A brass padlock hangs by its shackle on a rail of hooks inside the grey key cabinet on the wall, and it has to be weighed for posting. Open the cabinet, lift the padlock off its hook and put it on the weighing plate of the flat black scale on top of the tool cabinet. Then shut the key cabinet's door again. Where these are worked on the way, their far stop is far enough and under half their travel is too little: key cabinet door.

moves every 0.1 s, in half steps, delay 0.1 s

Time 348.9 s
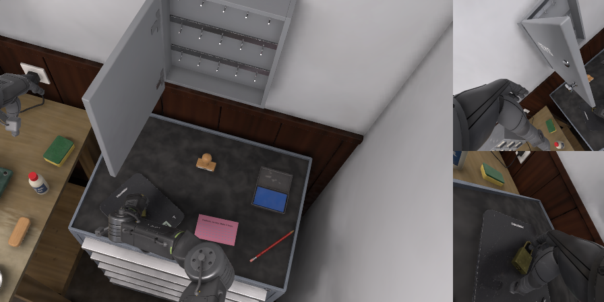C563 R460821356522598501491501600047t513499605i513580605m505536562r492534555l482533550e512743297 L418690363500600500474500404080t513510603i518411604m503411605r489410602l476412586e359669290

R502452498
R501466496
hold
hold
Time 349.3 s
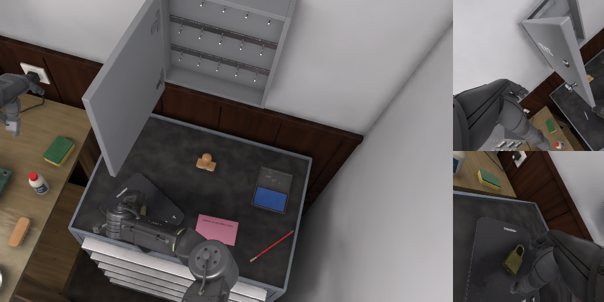C563 R460814356522598501491501600047t513499605i513580605m505536562r492534555l482533550e514739297 L418690362500600500474500404080t513510603i518411604m503411605r489410602l476412586e359669290

R502496498
hold
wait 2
Rt499498500i501501500m500500505r500500501
Rt499495499i502505500m499505520r500499513l501498505
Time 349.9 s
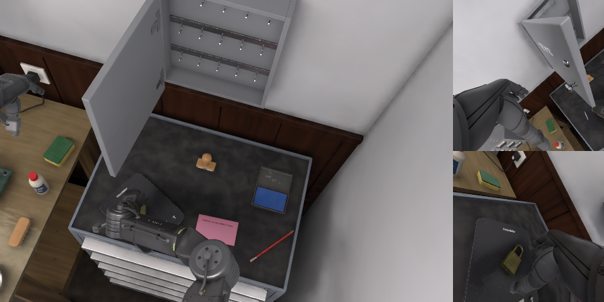C563 R460814356522598501491501600047t513499605i513580605m505536563r492534556l482533550e514739297 L418690362500600500474500404080t513510603i518411604m503411605r489410602l476412586e359669290

Rt500493499i504507499m498524537r498508534l500502524
Rt500492498i504507499m498543537r497538545l497523539
Rt500494499m499548523r496550534l494548533
Rm500529507r499545514l494550514
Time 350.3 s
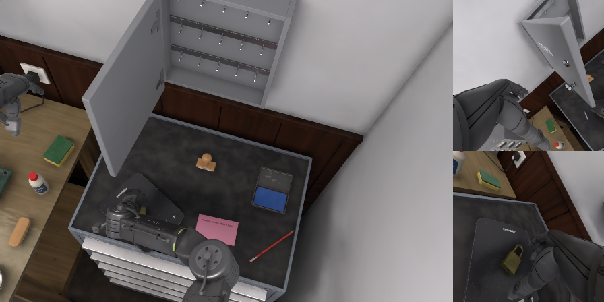C563 R460814356522598501491501600073t513492603i517588604m503565603r489551598l481541583e514739297 L418690362500600500474500404080t513510603i518411604m503411605r489410602l476412586e359669290

Rm500516500r501523501l497532498
Rr501513498l499514495
R500498498t500502500i500496501m500499499r501502498l500504498
R488502504506502501500t500502501m501500500r500499499e484502504
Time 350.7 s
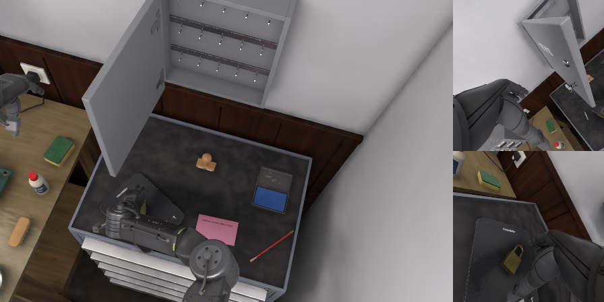C563 R460814356522598501491501600081t512489603i518589604m503589606r489588603l477585587e514739297 L418690362500600500474500404080t513510603i518411604m503411605r489410602l476412586e359669290

R473508510514506502500t500515503i500488502m500494500r500491500l500495503e469512507
R452508519527510504500t500507501i500495500m500497500r500498500l500500501e449524510
R436506530537512505500t500508500i500494500m500494500r500494500l500496502e438542505
R427492537545510505500t500503499i500498499m500491500r500496500l500493503e437560499
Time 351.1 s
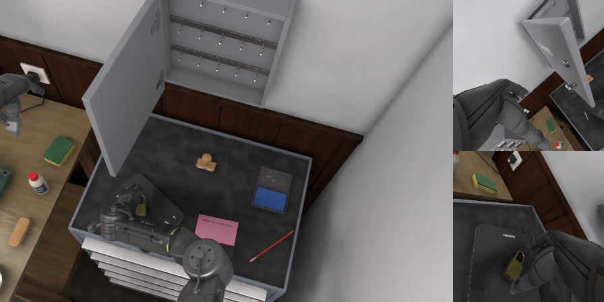C563 R456815358521597508495493600070t513499605i518579606m503584605r489582602l476583588e510740298 L418690362500600500474500404080t513510603i518411604m503411605r489410602l476412586e359669290

R426478544551508504500i500496500m500494500l500495502e438568493
R430460545553506502500t500505500i500495500m500495500r500495500l500495502e444566488
R438446546554504498500t500505500i500495500m500495500r500496500e442558489
R444432547556500496500t500507500m500498500r500495500e448550488
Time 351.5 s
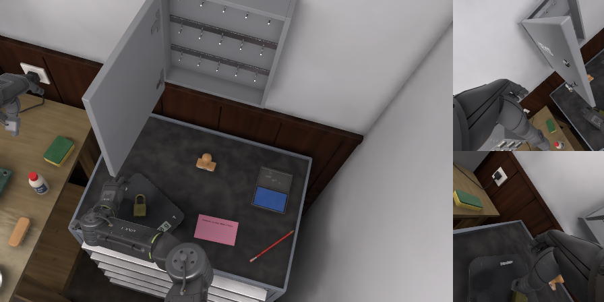C563 R444811366520593532499468595060t513503604i517574605m503576605r489576602l477575592e501749298 L418690363500600500474500404080t513510603i518411604m503411605r489410602l476412586e359669290

R451422548556498494500t500501500i500499500r500499500e450544487
R455414547555496492500t500504500i500497500m500498500r500498500e453540485
R460406546555496488500t500499500i500499500l500501499e453536485
R468398543554496484500e454532487
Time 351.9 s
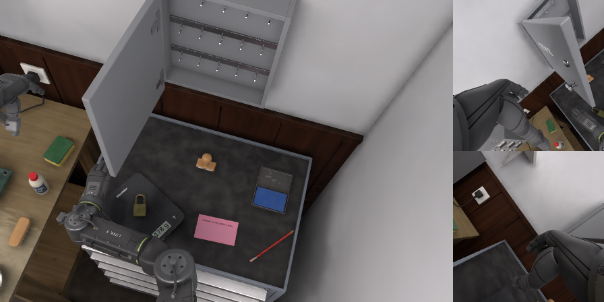C563 R436799375523579557497442582052t513508604i517571605m503573605r490573602l477574592e493756296 L418690362500600500474500404080t513510603i518411604m503411605r489410602l476412586e359669290

R475390538551498478500i500501500e457526486
R492382527546502473500e470520490
R511376517539508466500e488500500
R533372503528512459500e511488506
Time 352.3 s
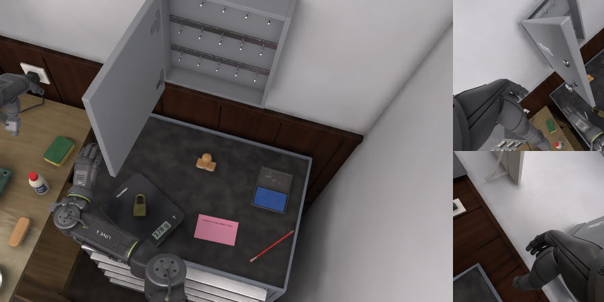C563 R432779382532556576487423563053t513507604i517572605m503572605r490572602l477573592e486760294 L418690363500600500474500404080t513510603i518411604m503411605r489410602l476412586e359669290

R549374491519516455500l499502499e528482510
R563392476512518460500e547488505
R574418467507514469500e558508497
R575448462505510479500e567524486
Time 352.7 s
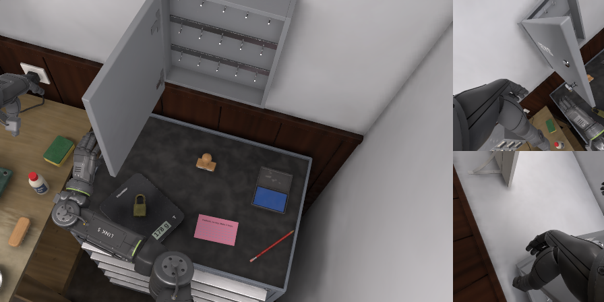C563 R439763381547543577476422558053t513507604i517572605m503572605r490572602l477572593e490759295 L418690363500600500474500404080t513510603i518411604m503411605r489410602l476412586e359669290

R575470462e568534480
R579486462503502493500e570544469
R587494463e573554459
R600496463e577564444
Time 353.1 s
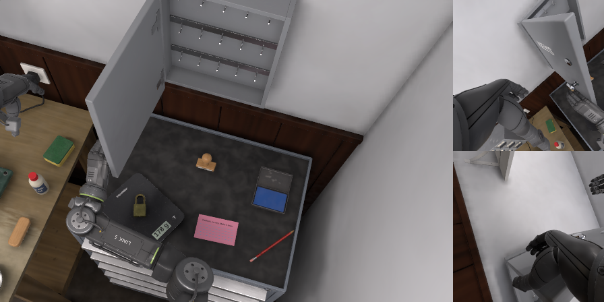C563 R451758375552538577472423557053t513507604i517572605m503572605r490572602l477572593e501763292 L418690362500600500474500404080t513510603i518411604m503411605r489410602l476412586e359669290

R610498467502498498500e579564436
R619498474504498497500l500501499e581554435
R623498482503498495500l500503499e581542435
R624498491503498495500l500501499
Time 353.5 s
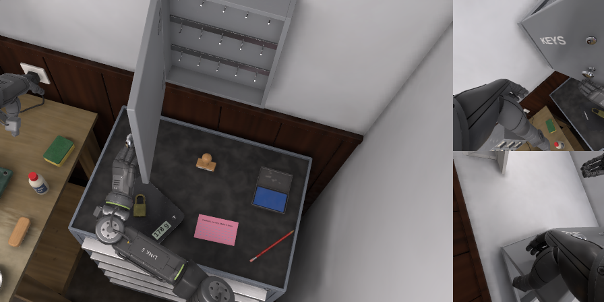C563 R467758371551538577471423557053t513507604i517572605m503572605r490572602l478571593e513772284 L418690362500600500474500404080t513510603i518411604m503411605r489410602l476412586e359669290

R624498502l499503499
R621498512502498498500
R619498523502496498500
R616498531l499504499
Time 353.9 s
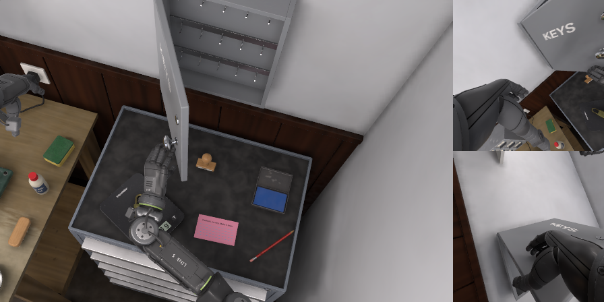C563 R486758372551536578469423556053t513507604i517572605m503572605r490572602l478571593e526775275 L418690362500600500474500404080t513510603i518411604m503411605r489410602l476412586e359669290

R613498542502496498500e556470482
R607498551502496498500e543468491
R602498558l499503499e530468500
R593498565502496498500e516470510
